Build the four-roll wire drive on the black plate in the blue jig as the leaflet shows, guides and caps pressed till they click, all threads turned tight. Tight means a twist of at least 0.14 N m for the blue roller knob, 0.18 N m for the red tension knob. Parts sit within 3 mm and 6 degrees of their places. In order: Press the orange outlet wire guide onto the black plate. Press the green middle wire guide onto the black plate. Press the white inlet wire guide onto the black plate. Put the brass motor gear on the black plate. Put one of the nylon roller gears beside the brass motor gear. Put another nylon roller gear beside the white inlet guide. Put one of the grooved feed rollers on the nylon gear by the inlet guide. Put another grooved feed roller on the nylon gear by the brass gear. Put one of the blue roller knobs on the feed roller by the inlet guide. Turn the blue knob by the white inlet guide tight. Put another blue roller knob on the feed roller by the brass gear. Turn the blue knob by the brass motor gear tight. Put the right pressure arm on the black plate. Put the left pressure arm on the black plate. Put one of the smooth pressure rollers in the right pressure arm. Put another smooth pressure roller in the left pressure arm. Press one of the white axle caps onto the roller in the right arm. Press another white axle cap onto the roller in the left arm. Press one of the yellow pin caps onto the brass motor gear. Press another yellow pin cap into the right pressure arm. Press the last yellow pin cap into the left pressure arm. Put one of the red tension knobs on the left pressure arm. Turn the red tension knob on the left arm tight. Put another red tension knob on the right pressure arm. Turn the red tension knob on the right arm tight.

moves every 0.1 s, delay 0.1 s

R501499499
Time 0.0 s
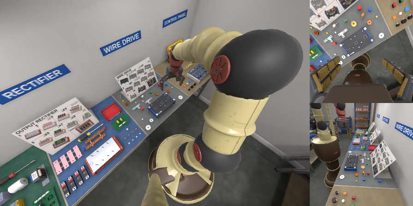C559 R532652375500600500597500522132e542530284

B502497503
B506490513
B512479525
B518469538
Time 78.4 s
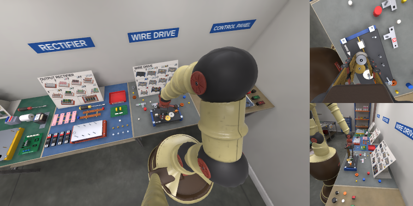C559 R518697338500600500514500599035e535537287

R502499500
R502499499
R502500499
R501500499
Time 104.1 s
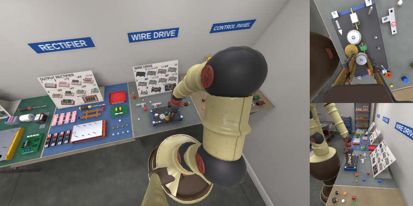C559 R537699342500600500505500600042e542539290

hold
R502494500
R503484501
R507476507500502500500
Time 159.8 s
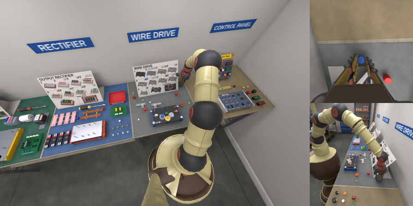C560 R571709428498600508524508403024e559572341

R505483464499482500500
R502485466498481499500
R501485468498481499500
R499486469498481499500
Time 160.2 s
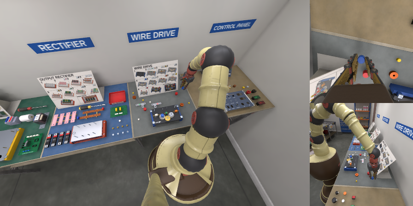C559 R574702414497600507547508412024e560562331

R499487470499481500500
R498487470499481500500
R497488471499481499500
R495489472499481499500
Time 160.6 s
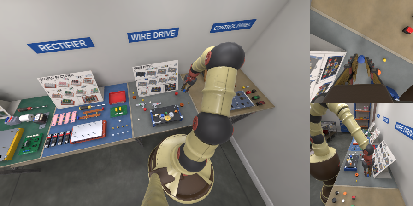C559 R574697401496600505569507428024e559555323

R494490473499481499500
R493490473499481499500
R493491473499481499500
R492491473499481499500
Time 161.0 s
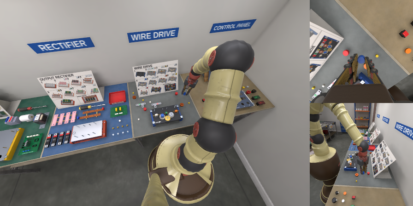C559 R571693390496600503587505450024e557549315

R491491474499481499500
R489492474499481499500
R488493474499482500500
R488493474499482500500
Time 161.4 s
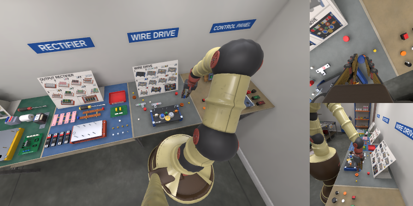C559 R568690380497600502597503476024e555545307

R487493474499481499500
R486494473499481499500
R484495473500481499500
R483495473500482500500
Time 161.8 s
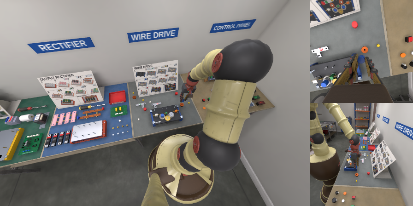C559 R562688369498600500600502504024e551541299

R481496473500482500500
R479497473499481499500
R477498472500481499500
R474499471500482500500
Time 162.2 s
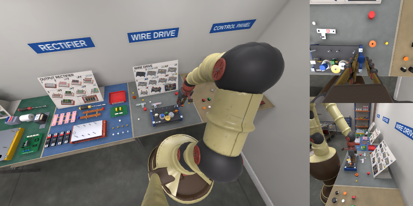C559 R554686358500600500595500531024e548537290

R472500471500484500500
R473502473500488500500
R475504477500494501500
R481506483499498501500
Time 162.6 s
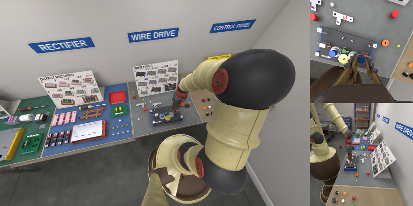C559 R543687347501600501586499552024e544535282

R487507490
R494507495
R499506498
R501503499
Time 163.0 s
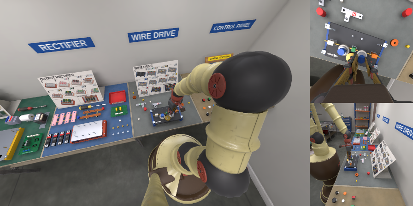C559 R537690342501600500585499553024e542536282

R501501499
hold
hold
hold
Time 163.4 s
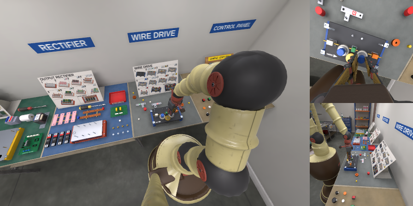C559 R537692342500600500585500553024e542536282

hold
hold
R502499500
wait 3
R501499499
R502501499
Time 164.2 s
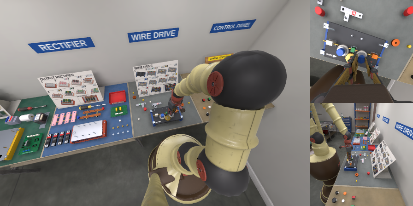C559 R537692342500600500585500553024e542536283

R502503499
R501504500
R501504500
R501503499
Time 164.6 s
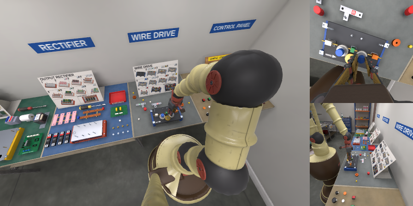C559 R537693343500600500585500553024e542537284

R501501499
R501501499
hold
hold
R501501499500512500500
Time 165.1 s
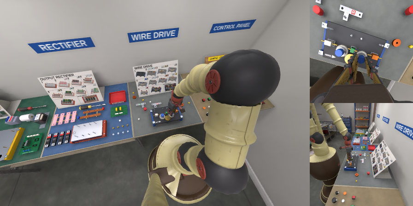C559 R537694343500600500585500553024e542537285

R501501499500526500500
R501501499500539500500
R501501499500546500500
R501501499500550500500
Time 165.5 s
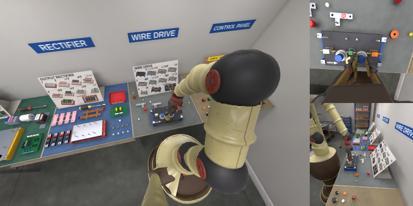C559 R537694343500600500597500523024e542537285

R501501499500551500500
R501501499500552500500
R501501499500552500500
R502501499500552500500
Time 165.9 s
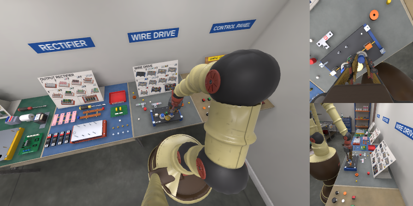C559 R537694343500600500588500452024e542537285

R502501499500551500500
R502501499500551500500
R502501499500552500500
R502501499500552500500
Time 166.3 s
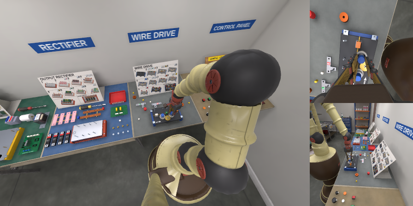C559 R538694343500600500533500406024e543537285

R502501499500551500500
R502501499500551500500
R502501499500552500500
R502501499500552500500
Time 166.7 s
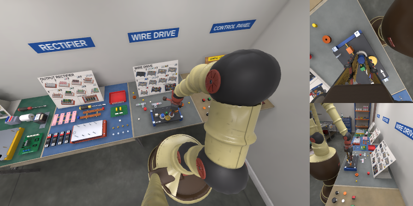C559 R538694343500600500460500408024e543537285

R502501499500550500500
R502501499500543500500
R502501499500534500500
R502501499500520500500
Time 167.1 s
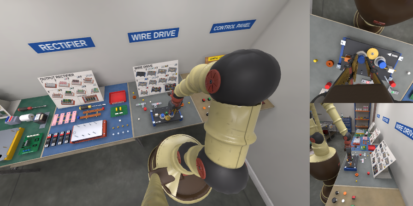C559 R538694343500600500411500455024e543537285

hold
hold
hold
R501499499
hold
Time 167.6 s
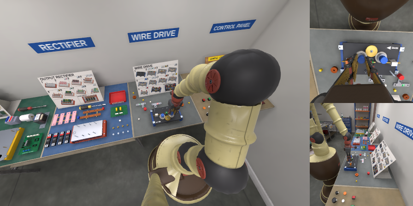C559 R538694343500600500404500472024e542537285

hold
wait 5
R501499499500500500510
R501499499500500500508
hold
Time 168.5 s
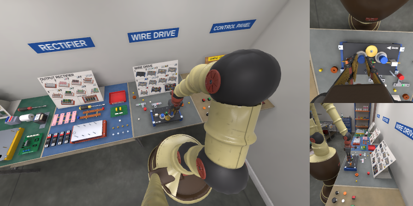C559 R537694342500600500404500472024e542537285

hold
hold
hold
R501498499500497500500
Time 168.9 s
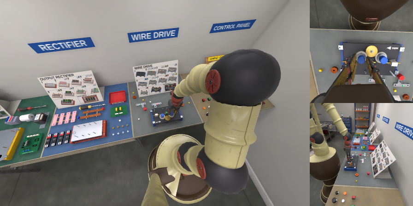C559 R537694342500600500404500472032e542537285

R501499499500486500500
R501501499500473500500
R501501499500460500500
R501499499500451500500
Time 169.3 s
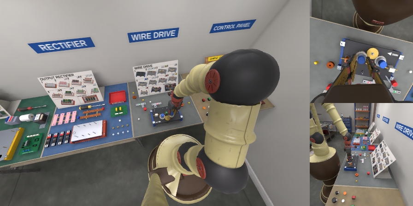C559 R537695342500600500415500447032e542537285

R501498499500448500500
R501498499500447500500
R501498499500447500500
R501498500500447500500
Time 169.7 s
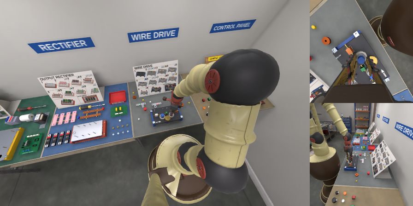C559 R537694342500600500475500403032e542537285

R501498500500448500500
R501498499500448500500
R501499499500447500500
R500499499500447500500
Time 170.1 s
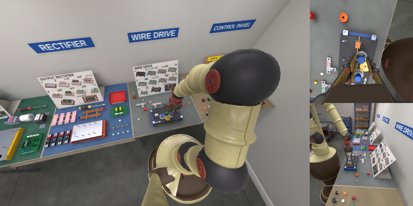C559 R538694342501600500549500413032e542537285

R500499499500447500500
R501498499500447500500
R501498499500447500500
R501498499500448500500
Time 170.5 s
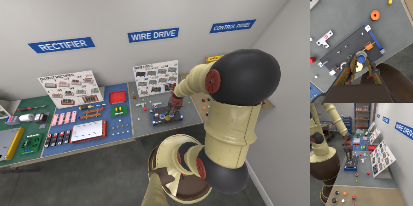C559 R537694342500600500596500472032e542537285

R501498499500448500500
R501499499500447500500
R501499499500447500500
R501499500500447500500
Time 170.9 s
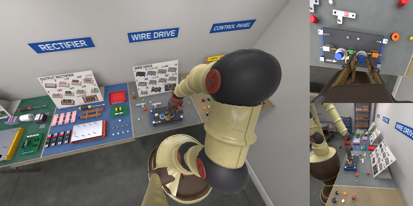C559 R537694342500600500588500547032e542537285

R501498500500447500500
R500499499500447500500
R500499499500447500500
R501499499500447500500
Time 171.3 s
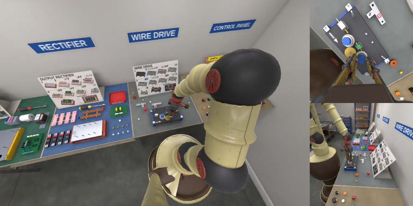C559 R537694342500600500530500595032e542537285

R501498499501448500500
R501498499501448500500
R501499499500447500500
R501499499500447500500
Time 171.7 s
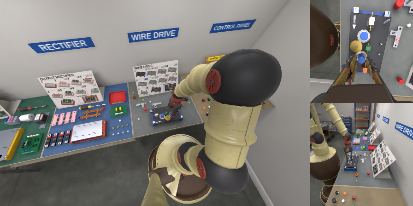C559 R537694342500600500456500590032e542537285

R501499500500447500500
R501498499500449500500
R500498499500457500500
R500499499501467500500
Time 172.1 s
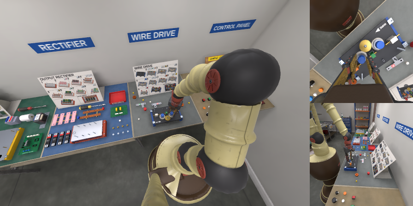C559 R537694342500600500407500536032e542537285

R501499499501482500500
R501499499500494500500
hold
hold
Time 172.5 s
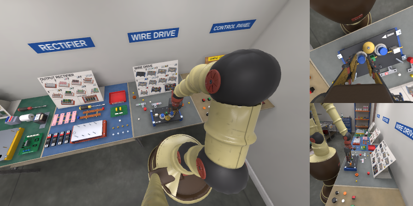C559 R537694342500600500401500513032e542537285

R501498499500500500484
R501498499
hold
hold
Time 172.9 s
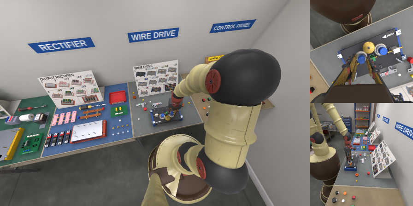C559 R537694342500600500401500513032e542537285

hold
hold
hold
hold
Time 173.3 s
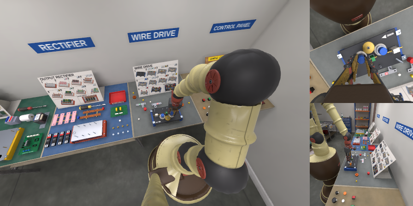C559 R537694342500600500401500513025e542537285

hold
hold
R501499499500503500500
R501499499500514500500
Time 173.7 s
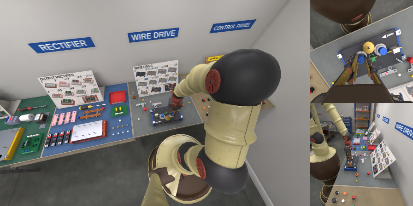C559 R537694342500600500401500514024e542537285

R501499499500527500500
R501499499500540500500
R501499499500549500500
R501499499500552500500
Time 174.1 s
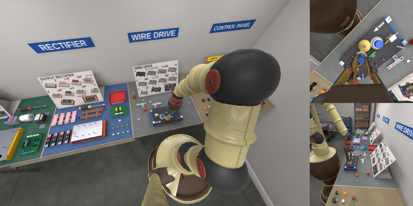C559 R537694342500600500417500555024e542537285

R501499499500553500500
R502499499500553500500
R502499499500553500500
R501499499500553500500
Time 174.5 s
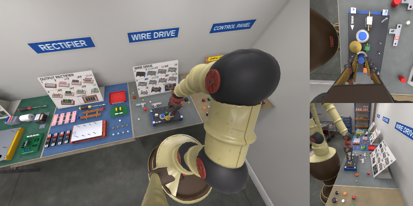C559 R537694342500600500479500598024e542537285

R501499498500553500500
R501499498500553500500
R501499498500553500500
R501499498500553500500
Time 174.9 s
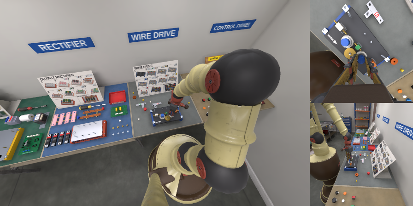C559 R537694342500600500553500585024e542537285

R501499498500553500500
R501499498500552500500
R501499498500552500500
R501499498500553500500
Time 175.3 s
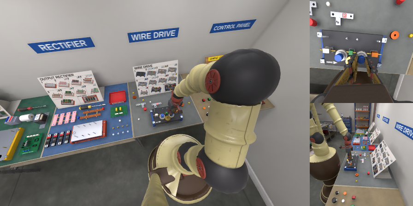C559 R537694342500600500597500524024e542537285

R501499498500553500500
R501499498500553500500
R500499498500553500500
R500499498500553500500
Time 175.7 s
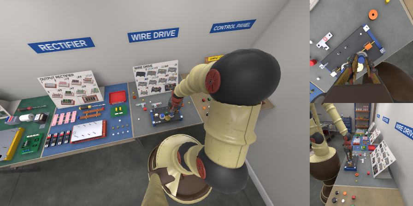C559 R538694342500600500586500450024e542537285

R500499498500553500500
R500499499500553500500
R500499499500553500500
R500499499500553500500
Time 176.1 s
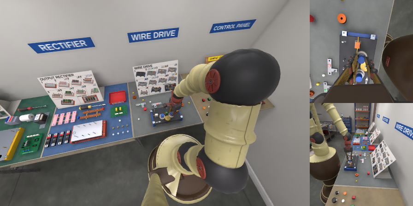C559 R537694342500600500527500404024e542537285

R500499499500553500500
R500499499500553500500
R500499499500552500500
R501499499500552500500
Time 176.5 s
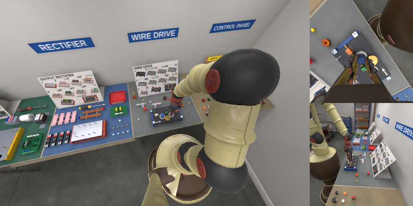C559 R537694342500600500452500412024e542537285

R501499499500551500500
R501499499500544500500
R501499499500533500500
R501499499500518500500
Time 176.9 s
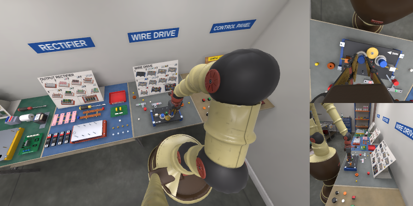C559 R537694342500600500408500461024e542537285

hold
R501499499500501500500
hold
hold
R501499499500500500510
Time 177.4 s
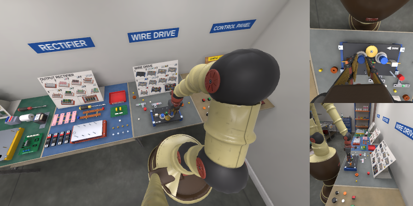C559 R537694342500600500404500471024e542537285

R501499499500500500508
hold
hold
hold
hold
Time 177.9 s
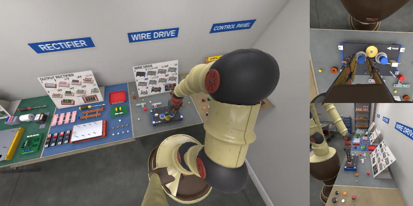C559 R537694342500600500404500471032e542537285

R501498500501497500500
R501498500501486500500
R501499499500473500500
R501499499500460500500
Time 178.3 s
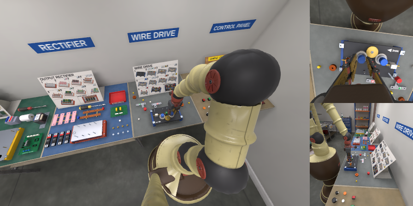C559 R537694342500600501409501459032e542537285

R501499499500451500500
R501498499500448500500
R500498499500447500500
R500499499500447500500
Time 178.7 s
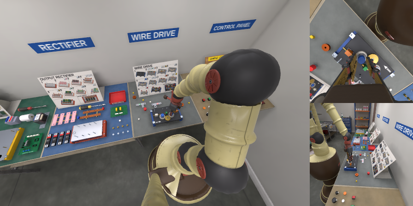C559 R537694342500600501457501410032e542537285

R501499499500447500500
R501499499499447500500
R501498499500447500500
R501499499500447500500
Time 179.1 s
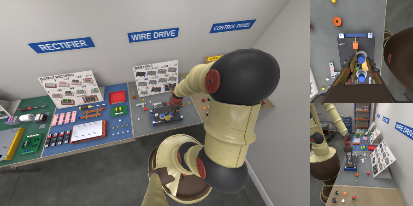C559 R537694342500600500533500405032e542537285

R501499499500447500500
R501499499500447500500
R501498500500447500500
R501498499500447500500
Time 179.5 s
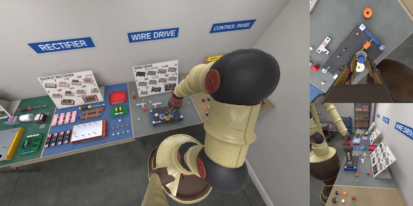C559 R537694342500600500589500455032e542537285

R501499499500447500500
R501499499500448500500
R501499500500448500500
R501498500500447500500
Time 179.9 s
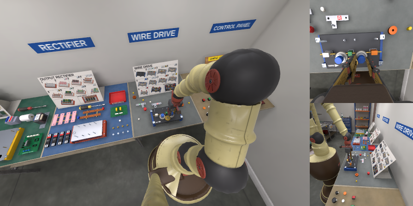C559 R537694342500600500595500530032e542537285

R501498499500447500500
R500499499501447500500
R500499499501447500500
R501499499500447500500
